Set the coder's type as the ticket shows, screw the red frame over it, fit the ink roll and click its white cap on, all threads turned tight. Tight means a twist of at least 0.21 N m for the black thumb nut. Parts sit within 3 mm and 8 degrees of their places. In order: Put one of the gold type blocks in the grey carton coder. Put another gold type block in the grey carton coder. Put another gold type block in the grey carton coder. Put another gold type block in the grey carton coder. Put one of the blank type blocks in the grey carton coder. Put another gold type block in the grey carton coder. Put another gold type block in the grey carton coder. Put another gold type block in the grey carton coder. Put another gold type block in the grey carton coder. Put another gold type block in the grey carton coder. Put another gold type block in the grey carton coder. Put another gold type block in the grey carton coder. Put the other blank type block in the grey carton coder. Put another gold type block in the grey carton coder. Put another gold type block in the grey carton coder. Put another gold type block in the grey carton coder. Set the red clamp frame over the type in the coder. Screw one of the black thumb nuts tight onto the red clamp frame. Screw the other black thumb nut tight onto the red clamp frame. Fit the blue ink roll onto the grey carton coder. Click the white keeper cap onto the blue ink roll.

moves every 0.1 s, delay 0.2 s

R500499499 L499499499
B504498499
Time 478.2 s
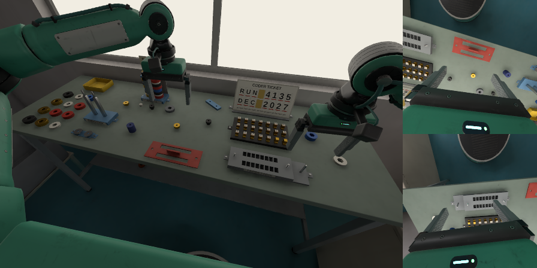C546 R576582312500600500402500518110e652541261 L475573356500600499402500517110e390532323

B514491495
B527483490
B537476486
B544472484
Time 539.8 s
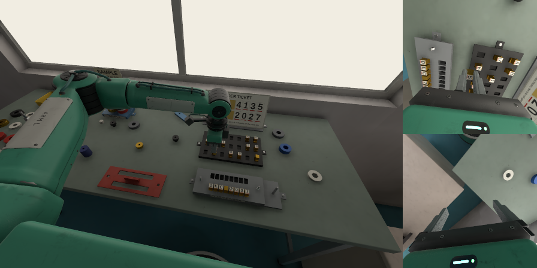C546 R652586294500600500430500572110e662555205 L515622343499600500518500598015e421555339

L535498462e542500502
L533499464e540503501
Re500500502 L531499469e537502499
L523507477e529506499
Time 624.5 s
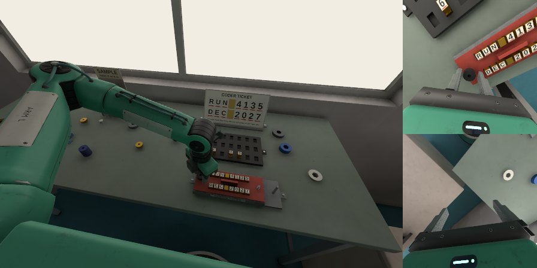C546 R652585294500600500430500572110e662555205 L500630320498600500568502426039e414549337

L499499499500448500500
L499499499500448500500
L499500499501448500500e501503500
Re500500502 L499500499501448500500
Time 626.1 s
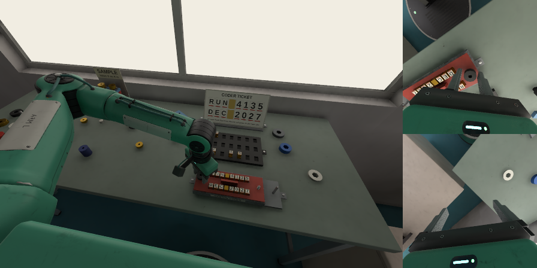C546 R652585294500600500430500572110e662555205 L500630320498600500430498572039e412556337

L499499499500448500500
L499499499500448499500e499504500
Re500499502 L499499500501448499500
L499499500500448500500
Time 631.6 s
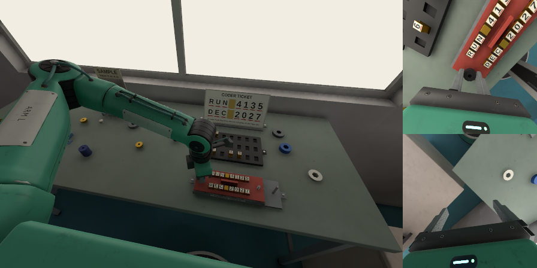C546 R652585294500600500430500572110e662555205 L500630320498600501519501402039e414548337

L499500500500497500500
L499500499500480500500
L499499498500460499500
L498499498501450499500e498502500
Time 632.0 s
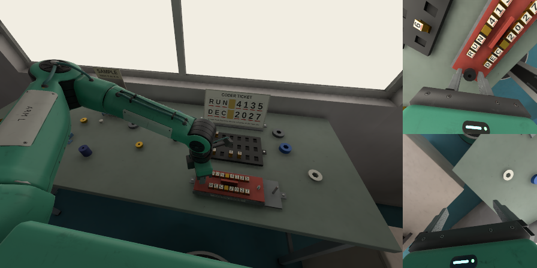C546 R652585294500600500430500572110e662555205 L500630320498600501525501403039e414548337

L498500499501448500500
L499500499500448500500
L499500499500448500500e500505500
L499499500501448499500
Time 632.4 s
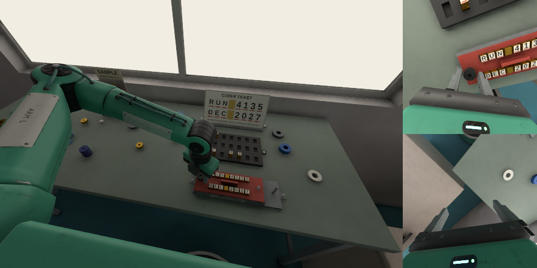C546 R652585294500600500430500572110e662555205 L500631320498600501584502446039e413551337

L499499499501448499500e499503500
L499499499500448500500
L499500499500448500500
L499500499500448500500e500505500
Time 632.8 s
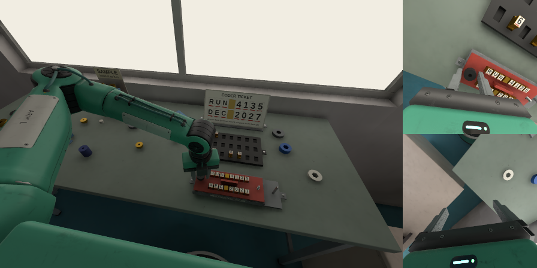C546 R652585294500600500430500572110e662556205 L500630320499600501598501522039e413552337

L499499500501448499500
L499499500501448499500e499502500
Re500500502 L499499499500448500500
L499500499500448500500e502506500
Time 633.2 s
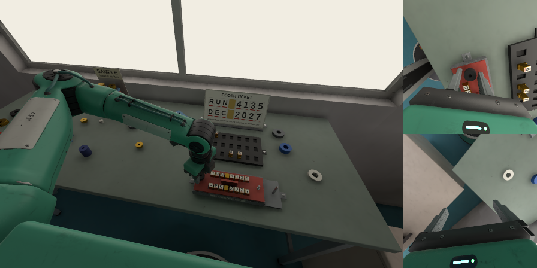C546 R652585294500600500430500572110e662556205 L500630320499600501552500585039e412554337

Re500504503 L499500499500448500500
L500497500500448499500
L499499499501448499500
L498500499501448500500
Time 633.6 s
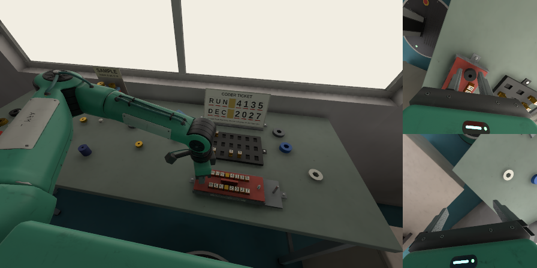C546 R652584294500600500430500572110e662556205 L500629320498600501476499597039e412555337

L499500499500448500500e500503501
L499500499500448499500
L499499499500448499500
L499499499500448499500
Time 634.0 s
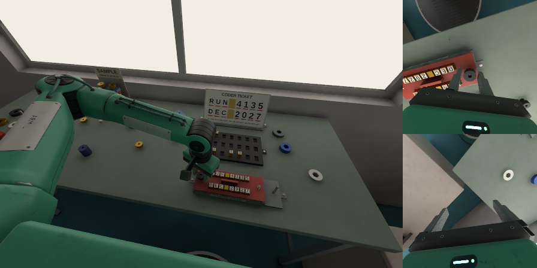C546 R652584294500600500430500572110e662555205 L500629320498600501414498551039e412557337

L499499499500448500500e500505500
L499499499501448500500
L499500500501448500500
L499500499500448499500e499507499
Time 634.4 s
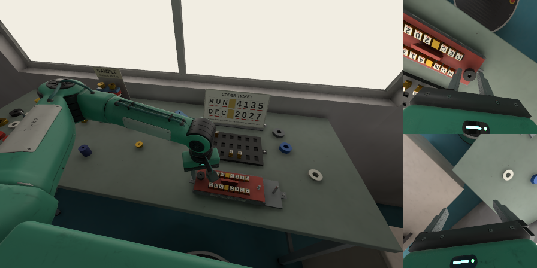C546 R652584294500600500430500572110e662556205 L500629320498600500403498475039e411560337

L499499499500450499500
L499499499501468500500
L499499500501488500500
hold
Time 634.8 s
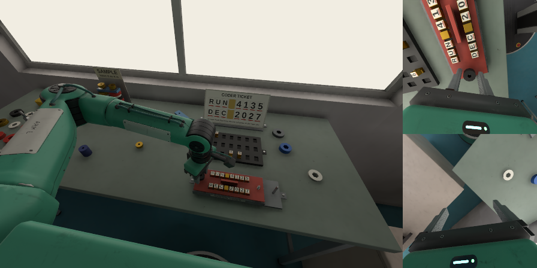C546 R652585294500600500430500572110e662555205 L500630320498600500446499416039e410563336

hold
L499500499500501500486
hold
hold
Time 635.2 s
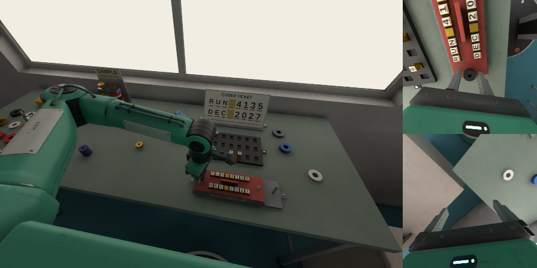C546 R652585294500600500430500572110e662555205 L500630320498600501450500414037e410564336

hold
L499499499500502500500
L499499499500520500500
L499500499499540500500e500492501
L499500499499550500500
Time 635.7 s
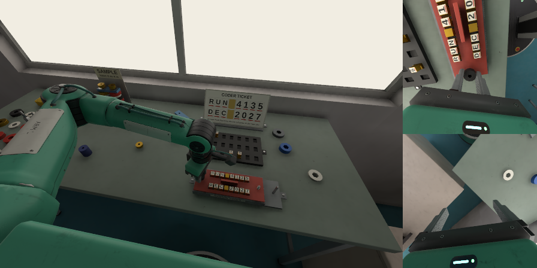C546 R652585294500600500430500572110e662555205 L500630320498600501445500417028e411564336

L499500499500552500500
L499500499500552501500
L499500499500552501500
L499500499499552501500e503494501
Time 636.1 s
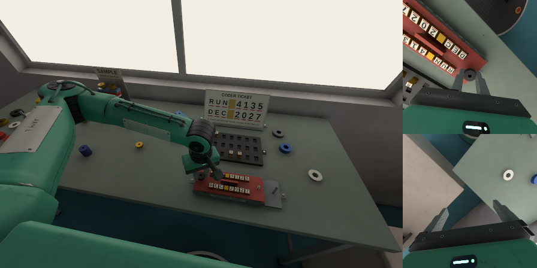C546 R652585294500600500430500572110e662555205 L500630320499600501403499476028e411561337

L499500499499552501500
L499500499500552500500
L499500499500552500500e503493501
L499500499500552501500
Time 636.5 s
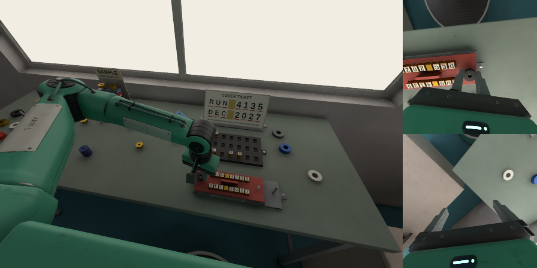C546 R652585294500600500430500572110e662555205 L500630320499600501415498553028e411559337

L499500499500551501500
L500500498500539500500
L500500498500525500500
L500500498500519500500
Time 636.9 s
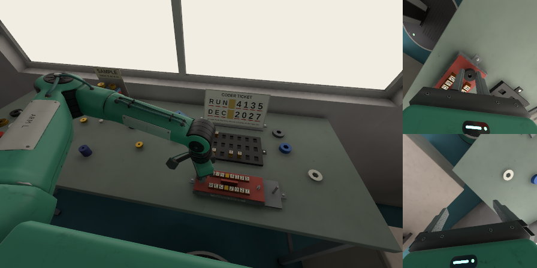C546 R652585294500600500430500572110e662555205 L500630320498600501468499595028e412556337

L500500498500518500500
L500500498500517500500
L499500498500518500500
L499500498500530501500e503494501
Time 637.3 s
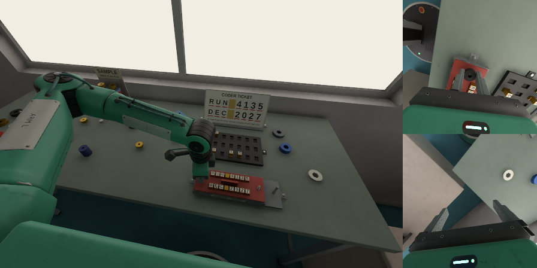C546 R652585294500600500430500572110e662555205 L500630320499600501504499600028e412556337

L499500498499544501500
L500500498499551500500
L500500498499550500500
L499500498500539500500e503496500
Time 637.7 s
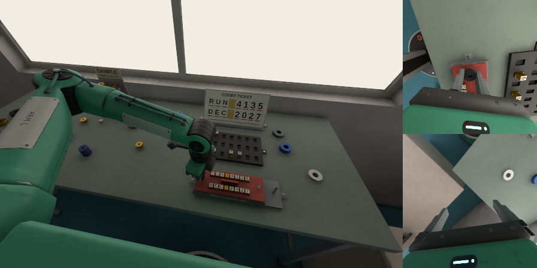C546 R652585294500600500430500572110e662555205 L500630320498600501554500584028e412553337

Re500499502 L499500498500525500500
L499500498500519500500
L499500498499518500500
L499500498499517500500
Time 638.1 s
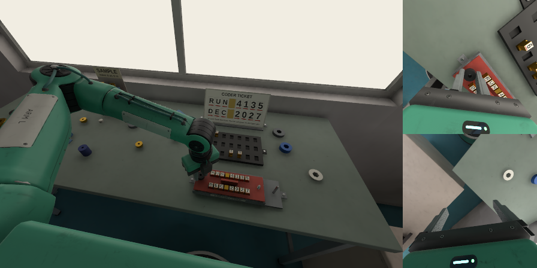C546 R652584294500600500430500572110e662556205 L500630320498600501589501546028e413552337

L499500497500518500500
L499500497500530500500
L499500497499544501500
L499500497499551501500
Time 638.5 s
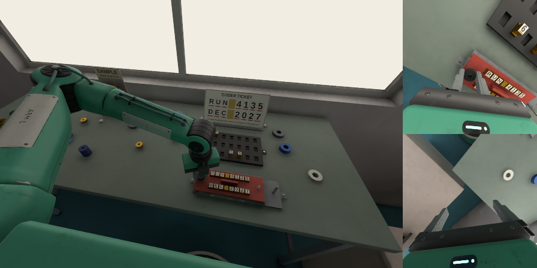C546 R652585294500600500430500572110e662555205 L500630320499600501598501518028e413551337

L499500497499550501500
L499500498499539500500e503497500
L499500498499526500500
L499500498499519500500
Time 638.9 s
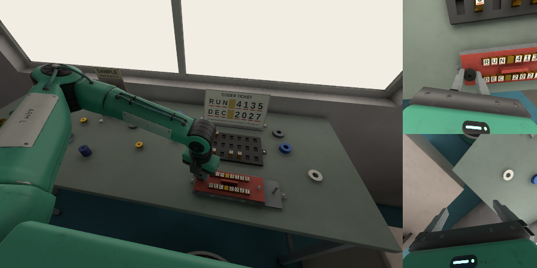C546 R652585294500600500430500572110e662555205 L500630320498600501585502448028e413551337

L499500498499517500500
L499500498500517500500
L499500498500519500500
L498500498500530500500
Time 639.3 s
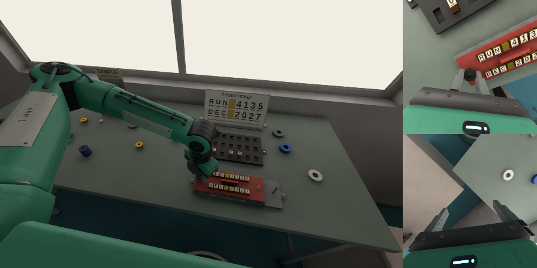C546 R652585294500600500430500572110e662555205 L500630320499600501566502425028e413550337

L498500498499541501500
L498500498499530501500e504496500
L498500498500512500500
hold
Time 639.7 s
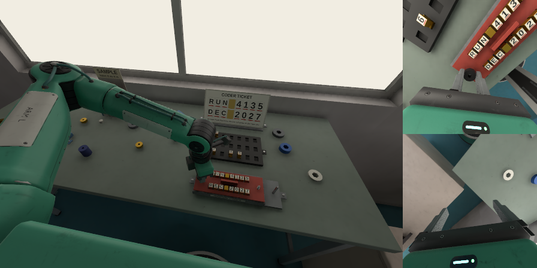C546 R652585294500600500430500572110e662555205 L500630320498600501525501403028e413549337

hold
L499499499500500500500
hold
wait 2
L498499499500500500511
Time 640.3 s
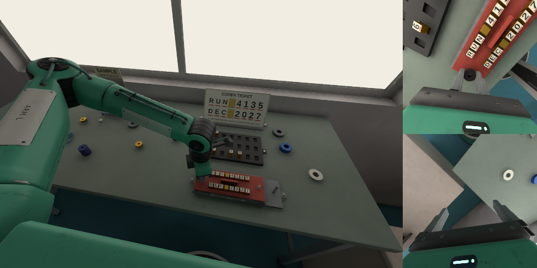C546 R652584294500600500430500572110e662555205 L500629320499600501519501402028e414547337

hold
hold
hold
L500500500500499500500
L500500499500483500500
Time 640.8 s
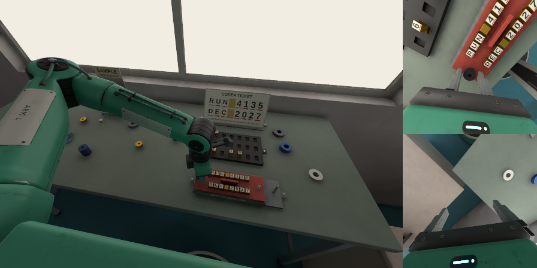C546 R652584294500600500430500572110e662555205 L500629320498600501519501402039e414547337

L499499498500461500500
L498499498501450500500e500503500
L498500499501447500500
L499500499501447499500e501503500
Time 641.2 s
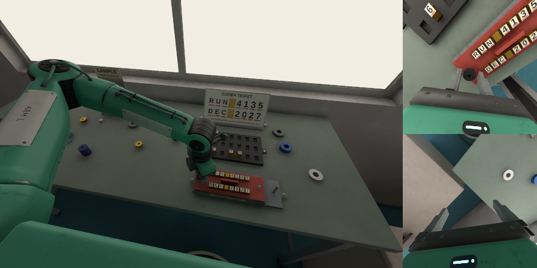C546 R652584294500600500430500572110e662555205 L500629320498600500555501416039e414548337

L499499499500447499500
L499499499500447499500
L499500500500447500500e502504500
L499499500501447500500
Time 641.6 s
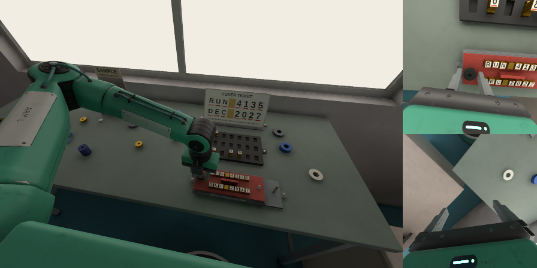C546 R652584294500600500430500572110e662555206 L500629320499600500598501481039e413549337

L499499499501447500500
L499499499500447500500e499503501
Re500497501 L499500499500447499500
L499500499501447499500e500502500
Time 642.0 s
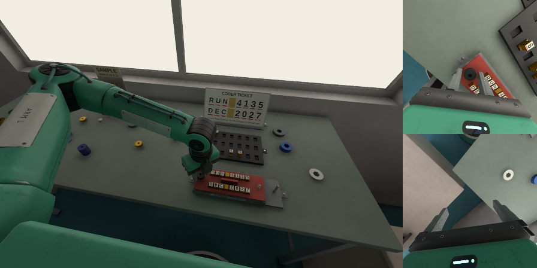C546 R652583294500600500430500572110e662556206 L500628320498600501581501558039e413551337

L499500499500447500500
L500498500500447500500
L499500499500447500500e500506500
L498499499501463500500
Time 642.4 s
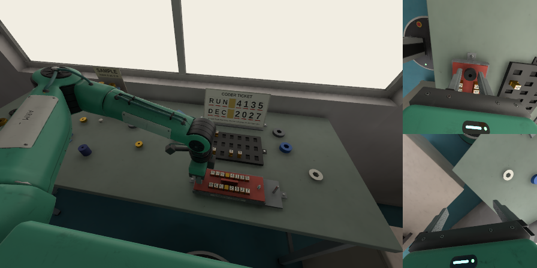C546 R652584294500600500430500572110e662555206 L500629320498600501514500599039e412552337

L498499499500485500500
hold
hold
L499499499500500500486
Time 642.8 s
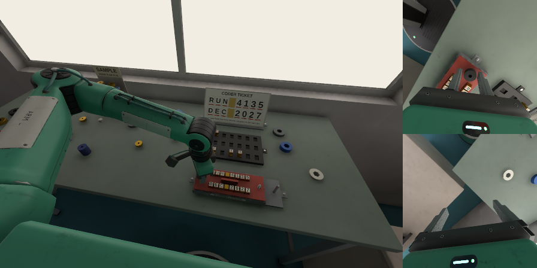C546 R652583294500600500430500572110e662555206 L500628320498600500471499596039e412553337

hold
hold
hold
L500499499500501499500
L500499499500517499500
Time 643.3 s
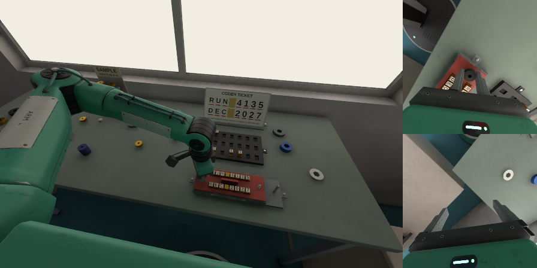C546 R652583294500600500430500572110e662555206 L500628320498600500470499596028e412553337

L500500498500539500500e501496501
L500500498500551500500
L500500498500554500500
L500500498500544500500
